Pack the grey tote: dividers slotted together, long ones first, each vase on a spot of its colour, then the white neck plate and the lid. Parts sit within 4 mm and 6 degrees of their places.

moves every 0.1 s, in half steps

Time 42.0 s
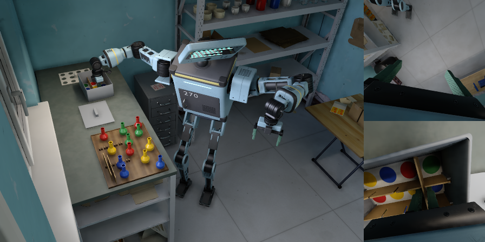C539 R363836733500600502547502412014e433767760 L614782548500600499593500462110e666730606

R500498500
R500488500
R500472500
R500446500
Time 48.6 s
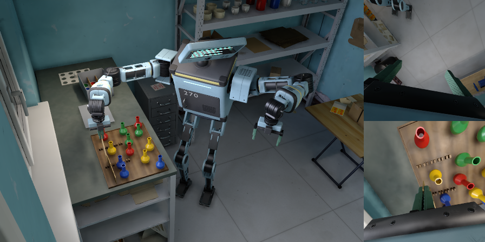C539 R397809583498600500595502532002e405758657 L614782548500600499593500462110e666730606

R481464603502522500500
R479476609502524500500
R479488611502524500500
R479496611502524498500
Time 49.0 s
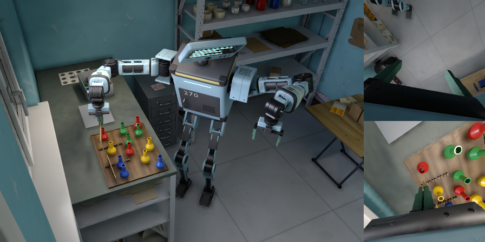C539 R392804606498600500599502515002e398756679 L614782548500600500593500462110e666729606

R479500611502524498500
R479500611502524500500
R479502611502524500500
R479502609502524500500
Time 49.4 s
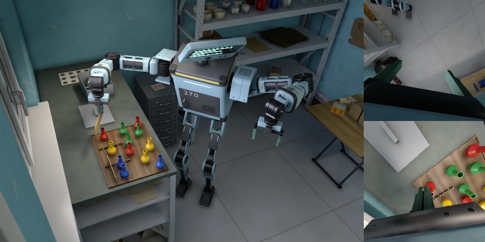C539 R388805630498600501600502497002e398758702 L614782548500600499593500462110e666729606

R479500609502524500500
R479500609502524498500
R481502611502524498500e530512593
R481500611502524500500e536518590
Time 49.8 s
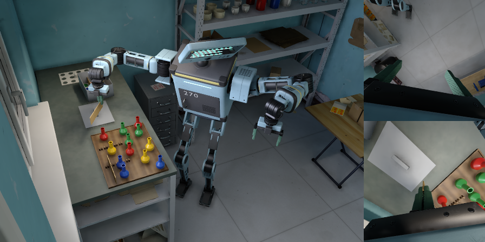C539 R384805651499600503598501481002e404760724 L614782548500600499593500462110e666730606

R479500609502524500500e542518586
R479500609500524500500
R479502609502524500500
R479502609502524500500
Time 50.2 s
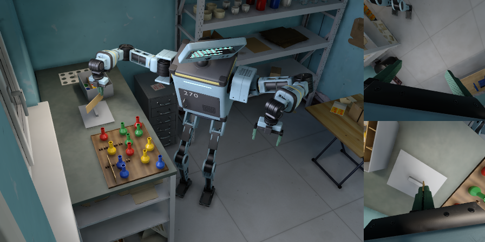C539 R380805675500600503593501463002e414763741 L614782548500600499593500462110e666730606

R479500609502524500500e553490564
R481500611502524498500e557472561
R481500609500524500500
R479500609500524500500
